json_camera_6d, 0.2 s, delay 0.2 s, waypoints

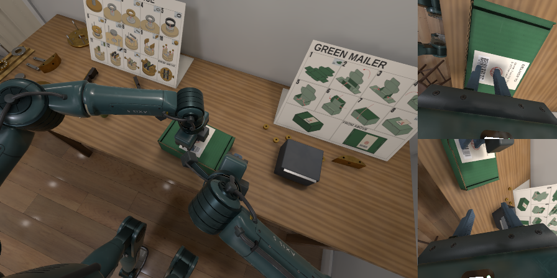R 58 77 488, 24 -11 97, 40 -90 -20, 60. L -48 11 619, -3 42 91, 47 -79 38, 28. Base. Camera 648, 3 -43 -90
{"right": {"position": [0.058, 0.077, 0.488], "rotation": [-0.886, -0.431, 0.171, 0.397, -0.896, -0.199], "gripper": 0.060}, "left": {"position": [-0.048, 0.011, 0.619], "rotation": [-0.882, -0.437, 0.175, 0.470, -0.795, 0.384], "gripper": 0.028}, "base": [0.000, 0.000, 0.000]}

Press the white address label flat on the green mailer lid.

{"right": {"position": [0.108, 0.098, 0.475], "rotation": [-0.886, -0.429, 0.173, 0.431, -0.902, -0.029], "gripper": 0.060}, "left": {"position": [-0.047, 0.003, 0.601], "rotation": [-0.882, -0.436, 0.181, 0.471, -0.791, 0.389], "gripper": 0.028}, "base": [0.000, 0.000, 0.000]}
